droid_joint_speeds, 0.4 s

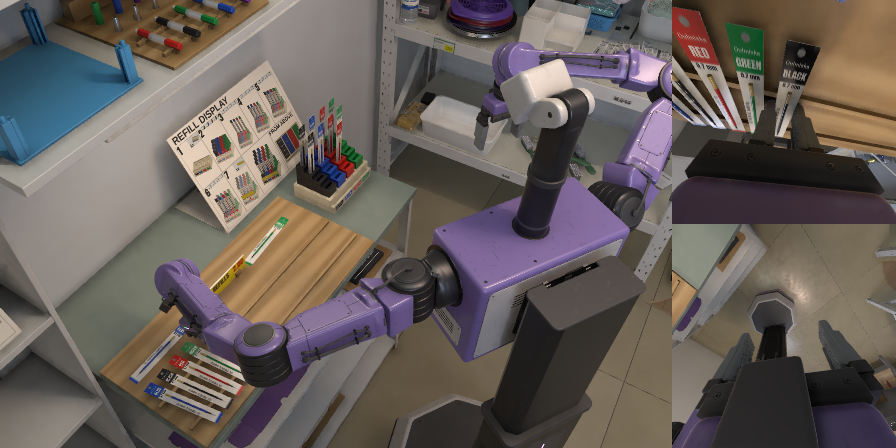R joints 150 50 58 119 -15 -110 93, 383 -182 297, 0 0 -100, 0 -100 0, 94. L joints 82 97 81 87 62 118 -16, 301 574 27, -35 -24 -91, 58 -81 0, 24. Torso joints 760. Base. Camera -520 662 1265, 62 -28 -73, -43 -90 -1

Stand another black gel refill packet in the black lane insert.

[0.00, 0.00, 0.00, 0.00, 0.00, 0.00, 0.00, 0.00, 0.02, 0.02, 0.05, 0.02, -0.06, 0.09, -0.04, 0.84, 0.000, 0.000, 0.000, 0.000]
